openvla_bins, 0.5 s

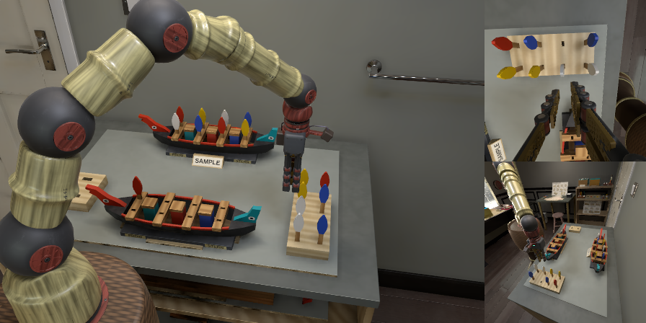R 136 57 1207, 0 81 58, -18 57 -80, 20. Base. Camera 966, -1 -81 -59

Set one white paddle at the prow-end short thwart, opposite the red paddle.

150 143 135 128 128 128 39 128 128 128
